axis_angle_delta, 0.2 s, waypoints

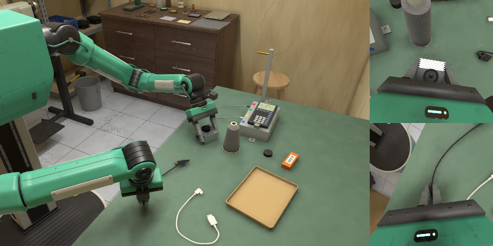R 609 92 827, -21 18 -96, 63 77 1, 8. L 592 467 823, 54 -19 -82, -34 -94 0, 60. Camera 1063 -295 1501, -50 65 -57, 79 61 0

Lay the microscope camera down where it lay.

right position: -0.1 0.0 0.0; rotation: -0.28 0.79 -0.55 0.4; gripper: 0.0
left position: -0.1 0.0 0.1; rotation: -0.71 -0.65 0.27 0.4; gripper: 5.0
